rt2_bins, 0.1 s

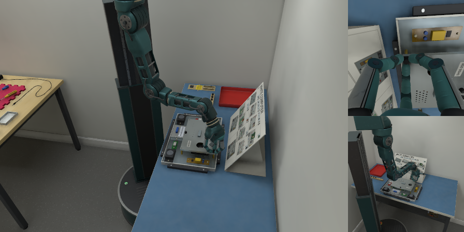R 386 261 71, 0 0 -100, -89 -45 0, 13, tips 0 -14 153, 13 7 153, -13 7 153. Base. Camera 1258 -176 1043, -76 21 -62, 30 95 -5

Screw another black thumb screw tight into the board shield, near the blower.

0 128 128 128 128 129 93 250 128 131 127 124 126 126 132 126 126 128 128 128
